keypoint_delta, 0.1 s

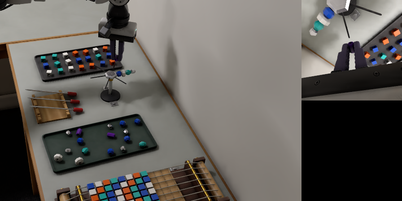R -50 828 1220, 0 100 0, -98 0 18, 12. Base. Camera 930, 5 64 77, 100 -7 0

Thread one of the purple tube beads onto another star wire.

R500508500488500502512500498 B500500500
